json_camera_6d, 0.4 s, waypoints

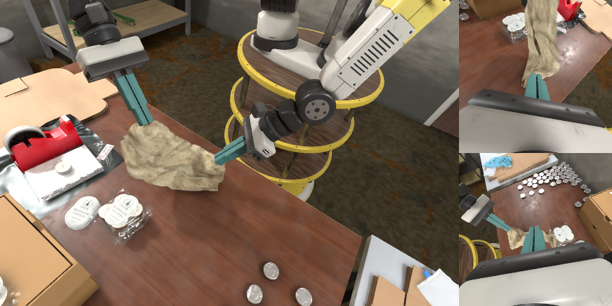R -170 -69 489, 37 88 28, -71 47 -53, 1. L -23 14 627, -75 46 47, -6 -76 64, 2. Camera 586, 13 -65 -75
{"right": {"position": [-0.170, -0.069, 0.489], "rotation": [0.602, 0.003, -0.799, -0.707, 0.468, -0.531], "gripper": 0.001}, "left": {"position": [-0.023, 0.014, 0.627], "rotation": [-0.654, -0.458, -0.602, -0.060, -0.763, 0.644], "gripper": 0.002}}

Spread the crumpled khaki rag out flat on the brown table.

{"right": {"position": [-0.170, -0.069, 0.489], "rotation": [0.602, 0.003, -0.798, -0.706, 0.468, -0.531], "gripper": 0.001}, "left": {"position": [-0.003, 0.029, 0.580], "rotation": [-0.650, -0.530, -0.545, 0.056, -0.749, 0.661], "gripper": 0.003}}
